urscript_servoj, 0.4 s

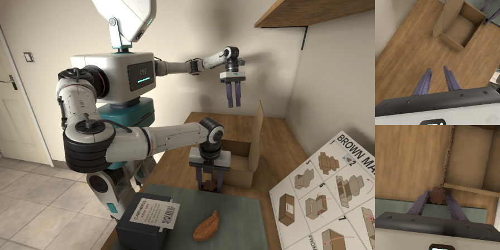R joints 76 45 -90 97 -93 72 -42, 468 -168 16, -1 21 -98, 100 4 0, 59. L joints 82 53 -65 96 -89 92 -5, 520 246 202, 17 -24 -96, -73 -69 5, 40. Torso joints 391. Base. Camera 540 -683 493, -26 87 -41, 96 28 -1
servoj([1.3193, 0.7894, -1.5676, 1.6947, -1.6245, 1.2552, -0.7253]) # right
rq_move(138) # right
servoj([1.4241, 0.9315, -1.1365, 1.6716, -1.5550, 1.6051, -0.0816]) # left
rq_move(175) # left
set_torso([0.391])
set_base([0.000, 0.000, 0.0000])

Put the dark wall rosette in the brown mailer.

servoj([1.3464, 0.7980, -1.5523, 1.7142, -1.6045, 1.2872, -0.7151]) # right
rq_move(188) # right
servoj([1.4238, 0.9329, -1.1362, 1.6733, -1.5547, 1.6047, -0.0813]) # left
